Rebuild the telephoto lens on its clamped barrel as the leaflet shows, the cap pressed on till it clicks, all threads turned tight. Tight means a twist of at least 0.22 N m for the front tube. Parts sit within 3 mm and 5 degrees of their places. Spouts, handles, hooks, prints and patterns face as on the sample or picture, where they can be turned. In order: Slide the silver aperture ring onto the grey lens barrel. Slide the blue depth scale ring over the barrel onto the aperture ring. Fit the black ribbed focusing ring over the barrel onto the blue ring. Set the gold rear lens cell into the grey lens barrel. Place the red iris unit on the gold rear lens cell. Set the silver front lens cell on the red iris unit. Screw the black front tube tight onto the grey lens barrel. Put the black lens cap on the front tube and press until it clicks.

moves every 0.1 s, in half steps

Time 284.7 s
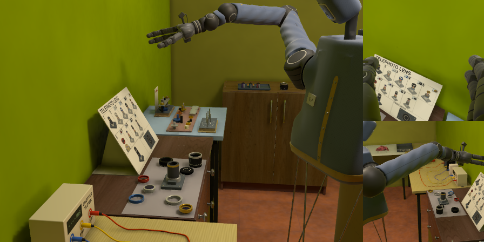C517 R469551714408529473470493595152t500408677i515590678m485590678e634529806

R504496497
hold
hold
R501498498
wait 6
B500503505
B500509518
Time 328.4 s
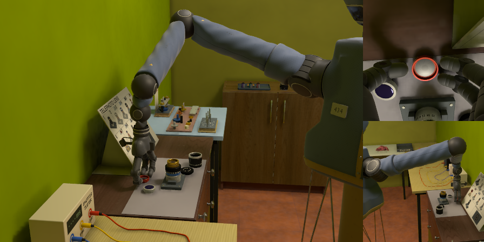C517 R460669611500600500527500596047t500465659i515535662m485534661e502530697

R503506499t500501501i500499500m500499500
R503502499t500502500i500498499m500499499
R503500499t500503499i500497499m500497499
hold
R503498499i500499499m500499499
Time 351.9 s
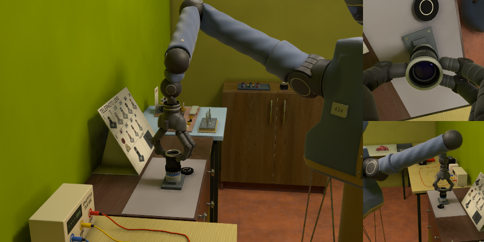C517 R489646607500600499582499443045t500465658i515533660m485533660e512518705

R504496497502600501500e494518508
R504496497502600501500t500507498i500495499m500495499
R501496498500598500500t500508497m500494498
R501496498500596500500t500509496i500494498
R503496499502596501500
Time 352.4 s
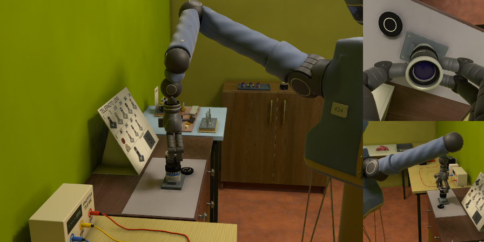C517 R489646607500600499507499400045t500465659i515533660m485533660e511521706

R503496499502598501500e496516505
R501496498500598500500
R503496499500596500500
R503496499500596500500
R503496499500596500500e496514503
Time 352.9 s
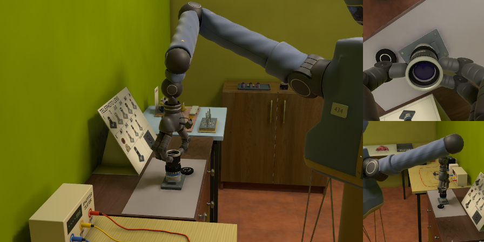C517 R489646607500600499428499431045t500465658i515532660m485533660e511523707

R503496499500582500500
R503496499500564500500
R503496499500536500500
R503496499500514500500
hold
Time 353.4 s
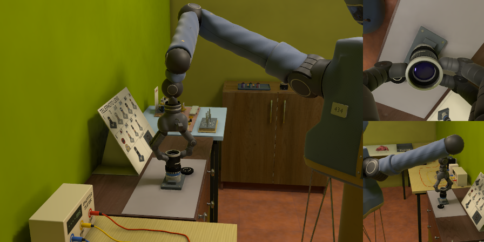C517 R489646607499600499404499472045t500465658i515532660m485533660e510524708

hold
Rt500507498i500495499
R502494501503496499500t500503499i500498499m500498499
R502494501503476499500t500500501i500501500m500501500
R503496499500454500500t500499502i500502500m500502500
R502496501500428500500t500497505i500503503m500503503e512466495
